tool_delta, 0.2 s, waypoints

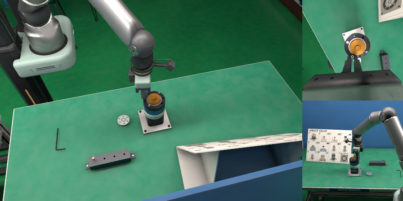R -35 680 554, 0 100 0, 1 0 -100, 7. Camera 827, -1 79 61, 100 2 0

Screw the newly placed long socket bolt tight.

R502495500500500601493
